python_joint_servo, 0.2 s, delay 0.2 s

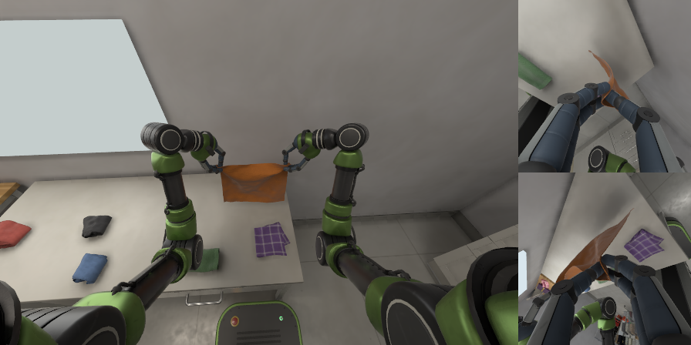R joints 8 28 122 58 -101 166, 555 -129 1127, 8 45 -89, -63 -67 -39, 0, tips 0 -7 146, 12 5 147, -12 4 147. L joints -1 29 126 37 -107 165, 560 122 1127, 15 -21 -97, 71 -66 25, 0, tips 0 8 146, 12 -1 147, -12 -2 147. Torso joints 597. Base. Head -3 49. Camera 113 -4 1600, 66 -3 -75, -5 -100 0
right.servo_j([0.135, 0.480, 2.130, 1.007, -1.763, 2.900])
right.gripper.move(0.000)
right.move_thumb(0.000, -0.007, 0.146)
right.move_index(0.012, 0.005, 0.147)
right.move_middle(-0.012, 0.004, 0.147)
left.servo_j([-0.014, 0.512, 2.203, 0.643, -1.859, 2.888])
left.gripper.move(0.000)
left.move_thumb(0.000, 0.008, 0.146)
left.move_index(0.012, -0.001, 0.147)
left.move_middle(-0.012, -0.002, 0.147)
torso.move(0.597)
base.move(0.000, 0.000, 0.000)
head.move(-0.049, 0.849)

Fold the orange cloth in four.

right.servo_j([0.136, 0.471, 2.146, 1.009, -1.767, 2.905])
right.move_thumb(0.000, 0.009, 0.139)
right.move_index(0.012, -0.006, 0.142)
right.move_middle(-0.012, -0.009, 0.142)
left.servo_j([-0.012, 0.503, 2.219, 0.646, -1.865, 2.891])
left.gripper.move(0.001)
left.move_thumb(0.000, -0.007, 0.139)
left.move_index(0.012, 0.010, 0.141)
left.move_middle(-0.012, 0.010, 0.141)
head.move(-0.051, 0.851)
